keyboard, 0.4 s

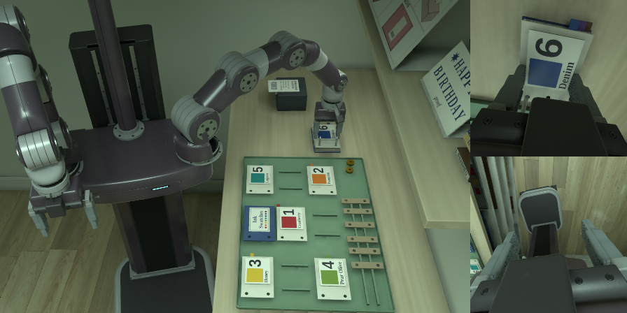R -382 813 655, 0 100 0, -98 0 -18, 94. L 288 1088 1258, -1 100 -1, 100 1 -4, 65. Base. Camera 1122, -2 69 73, 100 3 0

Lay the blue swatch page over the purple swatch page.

L> f4 x3
